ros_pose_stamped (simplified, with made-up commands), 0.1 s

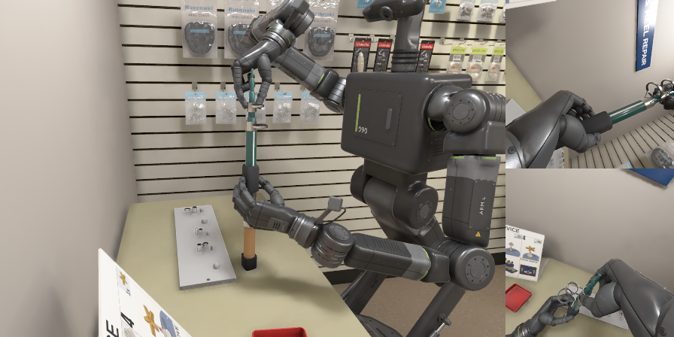R 462 21 1209, 8 29 -96, 97 -26 0, 5, tips 17 33 124, 15 61 125, 7 45 63, -10 43 56, -22 42 51. L 466 31 1030, 2 -91 40, -100 -3 -1, 28, tips 15 -22 125, 22 -65 126, 4 -65 126, -12 -64 122, -26 -61 109. Base. Camera 750 646 1285, -40 -86 -31, -91 42 2
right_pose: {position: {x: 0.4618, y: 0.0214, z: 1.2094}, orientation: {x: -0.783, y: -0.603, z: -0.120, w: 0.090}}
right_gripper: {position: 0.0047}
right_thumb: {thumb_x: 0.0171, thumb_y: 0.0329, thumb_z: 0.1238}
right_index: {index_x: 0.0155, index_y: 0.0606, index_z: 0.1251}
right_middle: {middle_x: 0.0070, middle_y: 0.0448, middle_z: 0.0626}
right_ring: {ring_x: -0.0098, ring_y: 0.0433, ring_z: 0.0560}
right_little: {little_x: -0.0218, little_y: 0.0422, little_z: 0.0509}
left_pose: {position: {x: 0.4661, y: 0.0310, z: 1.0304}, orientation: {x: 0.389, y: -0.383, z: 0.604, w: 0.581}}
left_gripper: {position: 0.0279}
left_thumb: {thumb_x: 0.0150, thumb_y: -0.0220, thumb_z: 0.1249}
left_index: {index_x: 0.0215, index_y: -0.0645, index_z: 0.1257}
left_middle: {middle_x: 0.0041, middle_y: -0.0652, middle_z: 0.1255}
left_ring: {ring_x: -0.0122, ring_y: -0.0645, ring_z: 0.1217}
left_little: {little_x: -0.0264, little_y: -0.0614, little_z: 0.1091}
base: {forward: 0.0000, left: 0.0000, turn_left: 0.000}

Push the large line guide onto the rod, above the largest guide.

right_pose: {position: {x: 0.4620, y: 0.0212, z: 1.2005}, orientation: {x: -0.783, y: -0.603, z: -0.119, w: 0.091}}
right_gripper: {position: 0.0000}
right_thumb: {thumb_x: 0.0211, thumb_y: 0.0668, thumb_z: 0.1074}
right_index: {index_x: 0.0226, index_y: 0.0268, index_z: 0.1072}
right_middle: {middle_x: 0.0069, middle_y: 0.0448, middle_z: 0.0625}
right_ring: {ring_x: -0.0099, ring_y: 0.0436, ring_z: 0.0559}
right_little: {little_x: -0.0215, little_y: 0.0422, little_z: 0.0508}
left_pose: {position: {x: 0.4662, y: 0.0312, z: 1.0294}, orientation: {x: 0.390, y: -0.383, z: 0.604, w: 0.581}}
left_gripper: {position: 0.0128}
left_thumb: {thumb_x: 0.0141, thumb_y: -0.0444, thumb_z: 0.1195}
left_index: {index_x: 0.0200, index_y: -0.0501, index_z: 0.1210}
left_middle: {middle_x: 0.0042, middle_y: -0.0595, middle_z: 0.1236}
left_ring: {ring_x: -0.0125, ring_y: -0.0625, ring_z: 0.1209}
left_little: {little_x: -0.0268, little_y: -0.0613, little_z: 0.1089}
